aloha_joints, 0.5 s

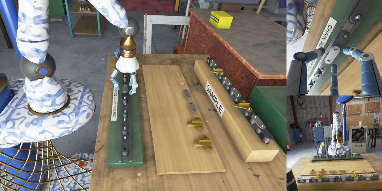R joints -37 7 -28 130 4 47 5, 371 52 58, -3 -1 -100, 100 2 -3, 55, tips 0 -36 147, 31 17 146, -31 18 146. Torso joints 503. Base. Camera 382 -628 533, 7 79 -60, 100 -5 5
[-0.640, 0.116, -0.494, 2.262, 0.065, 0.812, 0.080, 0.39, 0.000, -0.036, 0.147, 0.031, 0.017, 0.146, -0.031, 0.018, 0.146, 0.503, 0.000, 0.000, 0.000]

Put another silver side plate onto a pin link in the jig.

[-0.587, 0.226, -0.487, 2.063, 0.124, 0.909, 0.009, 0.39, 0.000, -0.036, 0.146, 0.030, 0.018, 0.146, -0.031, 0.018, 0.146, 0.503, 0.000, 0.000, 0.000]
